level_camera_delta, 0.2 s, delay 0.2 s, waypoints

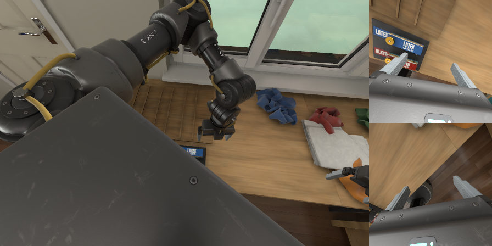R 573 566 62, 0 100 0, 77 0 -64, 110. L 123 590 266, 0 100 0, 100 0 4, 110. Head 40 60. Camera 1496, 0 87 50, 100 0 0

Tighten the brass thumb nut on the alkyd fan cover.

done
